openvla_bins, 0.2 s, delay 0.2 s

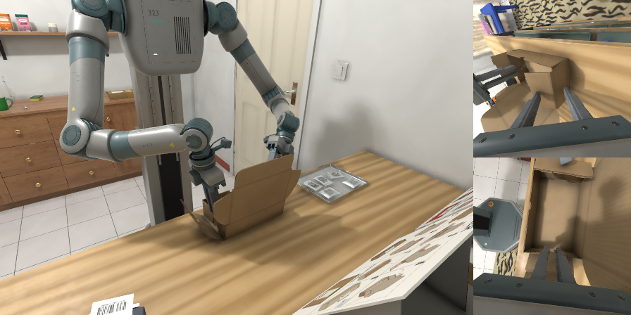R -66 160 795, 13 84 52, 55 38 -75, 18. L 121 97 906, -31 88 -35, 57 47 68, 60. Base. Camera 567, 2 -89 -45

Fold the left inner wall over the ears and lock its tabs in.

128 128 128 128 128 128 39 128 128 128 128 128 128 120 128 128 128
